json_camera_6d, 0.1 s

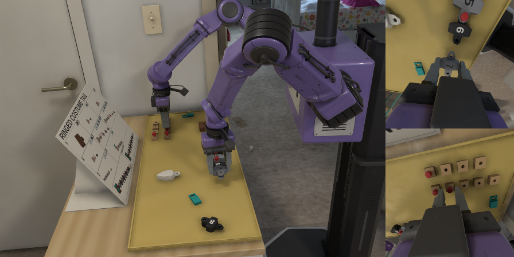R -107 -24 1438, 8 87 48, -5 -48 88, 27. L 83 123 1125, 8 87 48, 99 -14 9, 45. Base. Camera 1500, -8 -87 -48
{"right": {"position": [-0.107, -0.024, 1.438], "rotation": [-0.996, 0.092, -0.006, -0.049, -0.477, 0.877], "gripper": 0.027}, "left": {"position": [0.083, 0.123, 1.125], "rotation": [-0.144, -0.464, 0.874, 0.986, -0.138, 0.089], "gripper": 0.045}, "base": [0.000, 0.000, 0.000]}

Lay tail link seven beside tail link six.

{"right": {"position": [-0.107, -0.024, 1.438], "rotation": [-0.996, 0.093, -0.005, -0.049, -0.477, 0.877], "gripper": 0.027}, "left": {"position": [0.087, 0.139, 1.134], "rotation": [-0.061, -0.474, 0.878, 0.995, -0.098, 0.016], "gripper": 0.032}, "base": [0.000, 0.000, 0.000]}
